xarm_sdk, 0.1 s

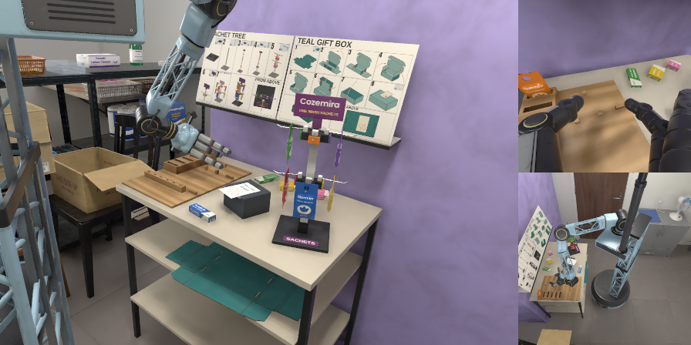R 475 549 115, 85 14 -50, 17 -99 1, 71, tips 0 -49 176, 30 122 159, 0 46 178, -30 124 157. Base. Camera 112 -694 552, 39 84 -37, 92 -39 7
arm.set_servo_cartesian([474.8, 549.4, 115.0, 178.3, -59.8, 11.1])
arm.set_gripper_position(398)
arm.move_thumb(0.0, -48.5, 175.7)
arm.move_index(30.3, 122.4, 159.1)
arm.move_middle(0.0, 46.1, 178.1)
arm.move_ring(-30.3, 124.2, 157.3)
base.move(0.0, 0.0, 0.0)

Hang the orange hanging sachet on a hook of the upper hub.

arm.set_servo_cartesian([469.7, 611.9, 106.3, 178.6, -59.9, 20.0])
arm.set_gripper_position(402)
arm.move_thumb(0.0, -49.2, 175.7)
arm.move_index(30.3, 125.1, 156.5)
arm.move_middle(0.0, 47.0, 178.2)
arm.move_ring(-30.3, 124.0, 157.6)
